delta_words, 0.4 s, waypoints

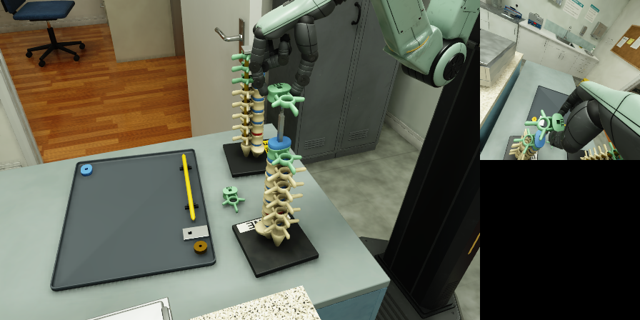R 69 300 608, -1 99 -14, -100 0 10, 20, tips 20 29 149, 20 82 150, 9 54 76, -14 52 67. Base. Camera 686, 0 60 80, 100 0 0

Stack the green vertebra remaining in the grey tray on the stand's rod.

R right 7 down 11 near 9 tipaway 0 close 15t502515497i502485497m500500501r500500500 B500500500
